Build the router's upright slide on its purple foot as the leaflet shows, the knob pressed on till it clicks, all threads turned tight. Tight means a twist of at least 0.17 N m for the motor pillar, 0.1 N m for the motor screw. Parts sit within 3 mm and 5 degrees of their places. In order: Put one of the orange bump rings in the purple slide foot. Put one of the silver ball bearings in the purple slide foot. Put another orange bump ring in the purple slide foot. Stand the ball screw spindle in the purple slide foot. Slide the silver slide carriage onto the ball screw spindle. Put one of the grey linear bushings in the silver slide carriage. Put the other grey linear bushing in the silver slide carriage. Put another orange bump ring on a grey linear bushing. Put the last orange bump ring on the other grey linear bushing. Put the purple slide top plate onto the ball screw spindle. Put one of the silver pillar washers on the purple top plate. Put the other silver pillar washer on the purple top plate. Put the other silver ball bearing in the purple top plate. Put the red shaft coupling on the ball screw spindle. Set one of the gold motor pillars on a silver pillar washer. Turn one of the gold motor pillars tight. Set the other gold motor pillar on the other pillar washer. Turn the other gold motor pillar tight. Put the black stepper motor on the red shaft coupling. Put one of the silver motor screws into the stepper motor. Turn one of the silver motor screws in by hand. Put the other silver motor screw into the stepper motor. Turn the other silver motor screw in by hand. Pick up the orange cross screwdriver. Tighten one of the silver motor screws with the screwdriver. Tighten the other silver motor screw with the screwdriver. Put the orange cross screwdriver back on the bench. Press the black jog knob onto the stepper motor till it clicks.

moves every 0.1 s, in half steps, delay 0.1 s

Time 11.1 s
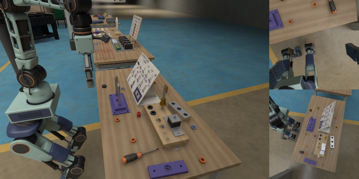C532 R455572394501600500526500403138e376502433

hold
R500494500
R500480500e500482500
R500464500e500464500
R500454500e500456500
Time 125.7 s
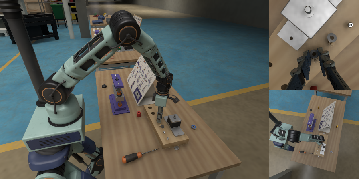C532 R541656423500600500468500405020e493521388

hold
hold
R497478501
R494454503501498498500
R482432513500496496500
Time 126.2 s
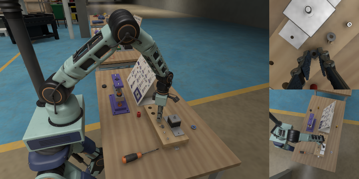C532 R541653423501600500468501405019e492520388

R468424521498494495500
R449422534499492493500e434442504
R435428539499490493500e428444506
R428436543498490492500
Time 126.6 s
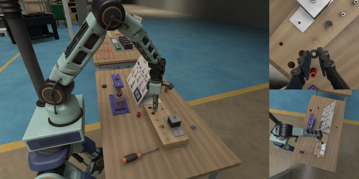C532 R533637429506600501473502404019e480509388

R425442548499488490500
R422446550499488490500
R420450549499488490500
R419454551499488490500
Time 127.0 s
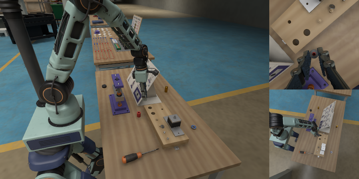C532 R516624439515599500482503402019e462497392

R418456553497488489500
R419460551496488491500
R418460553496488491500
R415462554498490492500
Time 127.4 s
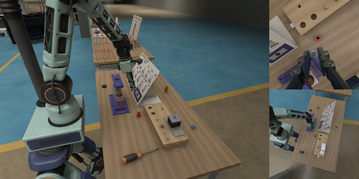C532 R498615451523597500491502400019e446492394

R416466552498492492500
R421478548498492495500
R430488544500494496500
R453502531499496497500
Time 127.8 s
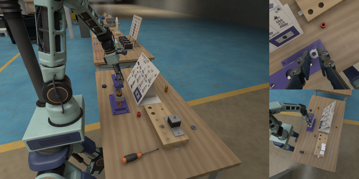C532 R481608462529596500497501400019e435490395

R474512518
R492512507
R499504502
hold
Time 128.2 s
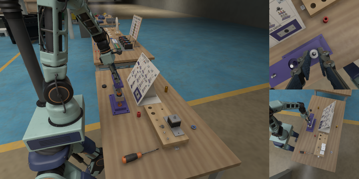C532 R476610465530595500498500400019e436490398

hold
hold
R500510500
R502520501499500502500
R502522501
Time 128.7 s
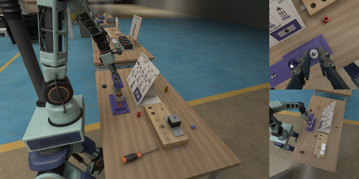C532 R476610465530595500498500400019e437490398

R500514500
R498506499
hold
hold
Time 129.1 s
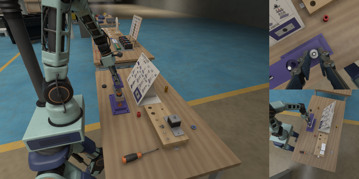C532 R476614466529596499498500400019e440491400

hold
R500500500500500500512
hold
hold
hold
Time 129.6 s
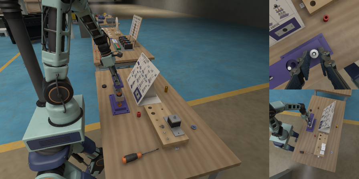C532 R476614466529596500498500400026e440491400

hold
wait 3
R497482498
R493464496
R501460487502502501500
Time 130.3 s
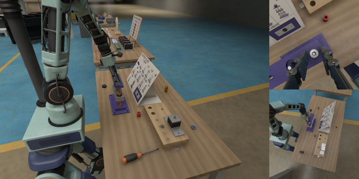C532 R476612465529596500498500400032e439491399

R517470477503506504500
R543490460502510505500
R561508447503512506500
R572526440503514506500
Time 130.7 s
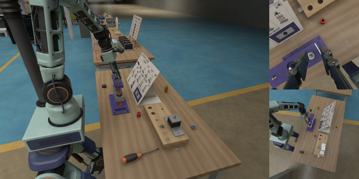C532 R479606460527596500494501400032e432489394

R576536437502516508500
R577542440504518509500
R579546441504522509497
R576548441504522509500e577516493
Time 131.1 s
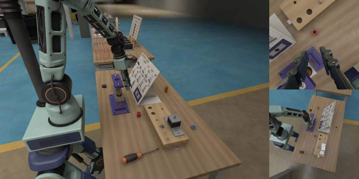C532 R495613447521598500483504402032e439490393

R577550444504522509500
R578550442504522509500
R577550444502522508500
R574550445502522508500
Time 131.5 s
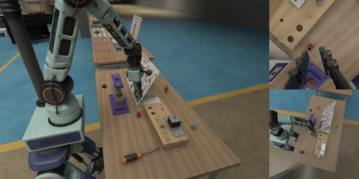C532 R512624434513599500466505406029e456495391

R572552444502520508500
R575552443501518507500
R574552445501518507500
R573552447501516507500
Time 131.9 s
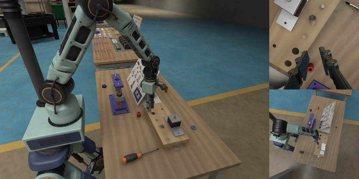C532 R528635422505600500452503412029e473503387

R570552448500514504500
R554542461499510502500
R531528476
R513514489
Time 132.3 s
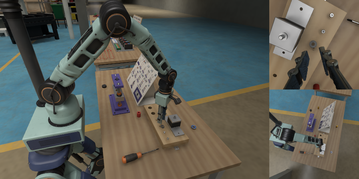C532 R542646411500600500443500418029e487514383

R504504497
hold
R499498502500502500500
R500500500
